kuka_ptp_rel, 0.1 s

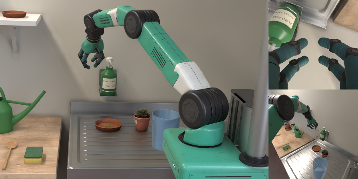R joints 60 52 51 -19 48 -72, 391 -682 298, 4 -55 -83, 94 31 -16, 17, tips 18 -16 147, 18 16 146, -18 17 146, -18 -17 147. Torso joints 930. Camera 450 1277 752, -13 -95 -28, -99 12 5

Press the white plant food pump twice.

PTP_REL {A1 1.94, A2 -1.26, A3 1.09, A4 2.37, A5 -3.63, A6 -1.80}
GRIP(17.2)
